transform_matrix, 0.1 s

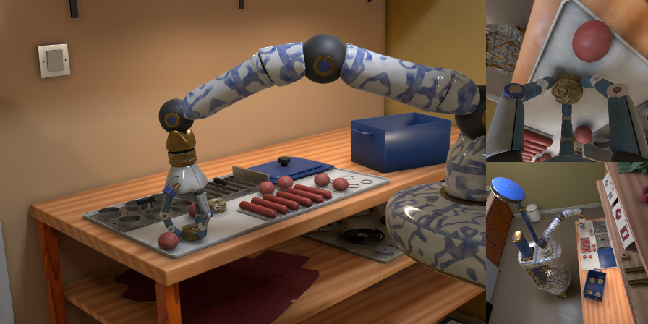R 514 400 27, -3 -7 -100, 100 2 -3, 48, tips 0 -31 147, 28 16 147, -29 16 147. Base. Camera -552 1186 505, 73 -64 -25, -67 -74 -4
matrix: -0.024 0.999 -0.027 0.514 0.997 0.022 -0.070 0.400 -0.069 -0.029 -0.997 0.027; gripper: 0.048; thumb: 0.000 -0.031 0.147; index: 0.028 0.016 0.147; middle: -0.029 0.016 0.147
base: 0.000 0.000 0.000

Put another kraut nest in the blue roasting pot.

matrix: -0.024 0.999 -0.026 0.514 0.997 0.022 -0.069 0.400 -0.068 -0.028 -0.997 0.027; gripper: 0.032; thumb: 0.000 -0.028 0.147; index: 0.024 0.013 0.147; middle: -0.025 0.014 0.146
